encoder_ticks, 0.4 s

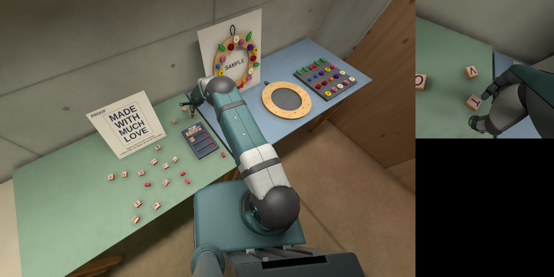R joints -16 75 68 11 18, 684 209 64, -22 13 -97, 98 3 -21, 22, tips 15 22 124, 15 73 125, 6 44 74. Torso joints 831. Base. Camera 6 168 945, 48 -4 -87, -8 -100 0
1861,2897,2825,2178,2254,22,15,22,124,15,73,125,6,44,74,831,0,0,2048

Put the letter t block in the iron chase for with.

1870,2944,2747,2217,2275,21,15,21,124,15,72,125,6,44,73,831,0,0,2048
